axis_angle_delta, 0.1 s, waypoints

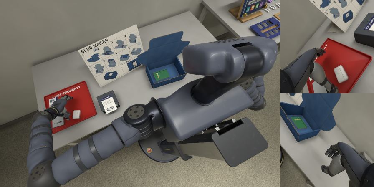R 278 -420 167, 0 0 -100, 94 34 0, 38, tips 15 20 124, 21 73 125, 4 73 125, -12 74 122, -27 76 109. L 378 581 87, 0 -1 -100, -94 34 0, 96, tips 16 22 117, 21 -116 118, 4 -117 119, -12 -117 116, -28 -111 97. Base. Camera -13 254 880, 35 -15 -92, -41 -91 -1

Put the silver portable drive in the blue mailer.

right position: 0.0 -0.1 -0.1; rotation: 0.04 0.08 1.00 0.5; gripper: 3.9; thumb: 0.1 0.0 0.0; index: 0.0 0.0 -0.1; middle: 0.0 -0.1 0.0; little: 0.0 0.0 0.0
left position: -0.7 5.8 -1.0; rotation: 0.04 0.01 1.00 6.3; thumb: 0.0 0.0 0.0; index: 0.0 0.0 -0.1; ring: 0.0 -0.1 0.0; little: -0.1 -0.2 -0.2
